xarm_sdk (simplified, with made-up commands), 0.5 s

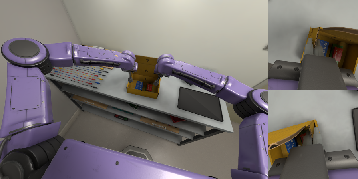R 625 -60 1017, 55 -5 -83, -12 -99 -3, 6. L 621 146 1015, 56 4 -82, 10 -99 2, 6. Base. Head 13 53. Camera 123 16 1476, 59 13 -80, 22 -98 0
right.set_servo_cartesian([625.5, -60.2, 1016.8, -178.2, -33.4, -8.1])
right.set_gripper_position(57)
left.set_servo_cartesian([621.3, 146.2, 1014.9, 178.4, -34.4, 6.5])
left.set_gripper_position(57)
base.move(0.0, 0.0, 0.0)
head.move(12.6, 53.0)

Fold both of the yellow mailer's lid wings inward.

right.set_servo_cartesian([597.7, -59.4, 990.3, -171.4, -54.4, -15.3])
right.set_gripper_position(0)
left.set_servo_cartesian([593.2, 145.6, 986.5, 171.4, -54.3, 13.5])
left.set_gripper_position(0)
head.move(12.5, 52.9)
